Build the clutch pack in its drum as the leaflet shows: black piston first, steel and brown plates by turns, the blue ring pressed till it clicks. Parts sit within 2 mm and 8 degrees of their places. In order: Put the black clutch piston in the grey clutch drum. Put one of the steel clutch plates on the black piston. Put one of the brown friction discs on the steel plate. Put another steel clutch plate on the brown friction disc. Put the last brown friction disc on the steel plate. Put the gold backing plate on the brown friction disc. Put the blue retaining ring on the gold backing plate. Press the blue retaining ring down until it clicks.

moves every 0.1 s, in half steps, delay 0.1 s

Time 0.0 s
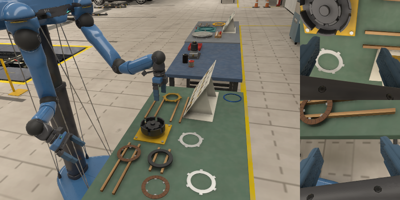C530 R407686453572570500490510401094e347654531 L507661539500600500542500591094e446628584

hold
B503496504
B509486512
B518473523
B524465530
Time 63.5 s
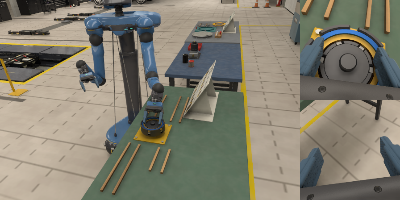C530 R382684625542557429414499449094e376709718 L492696520479557421403500525082e495677645

hold
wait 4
L499492494
L498486490500500500512
L498488492
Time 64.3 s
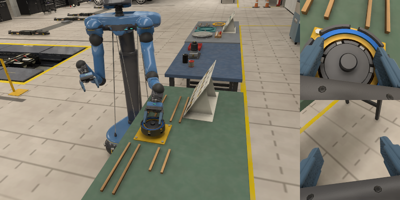C530 R382684625542557429414499449094e376709718 L492695519479557421403500525082e495676644

L497496495
hold
hold
L500506500
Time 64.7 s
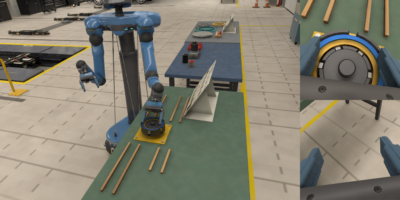C530 R382684625542557429414499449094e376709718 L492694518479557421403500525094e495675643

L500512500
L500516502
L500520502
L500526502
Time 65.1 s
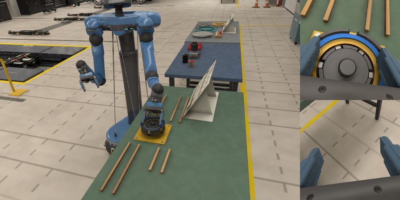C530 R382684625542557429414499449094e376709718 L492695518479556420403500525094e495675643

L500532500
L500534500
hold
hold
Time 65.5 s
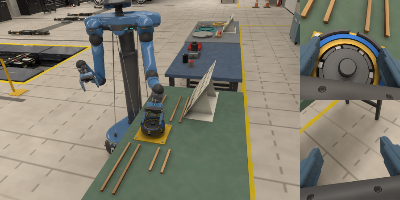C530 R381684626542557429414499449094e376709719 L492696518479555419403500525094e495675644

L500514500
L500500500506500499486
L500498500
L500496500
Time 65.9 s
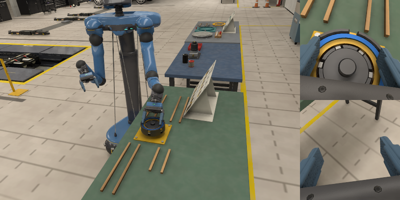C530 R382684625542557429414499449094e375709718 L492695518479557420403500525094e495675643

hold
hold
hold
L500500502
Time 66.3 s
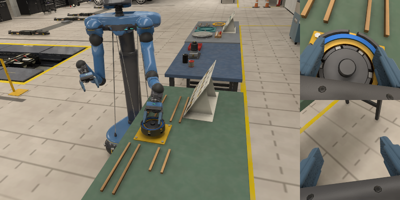C530 R382684625542557429414499449094e375709718 L492695518479557420403500525080e495675643

L502502508
L505504511
L504506509
L501506506500500500514
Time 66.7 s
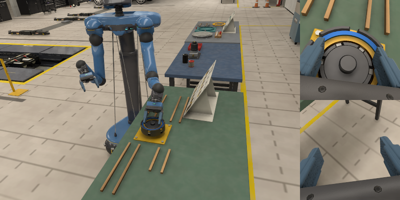C530 R382684625542557429414499449094e375709718 L492696520479557421403500525080e495677645

L500504502
hold
hold
hold
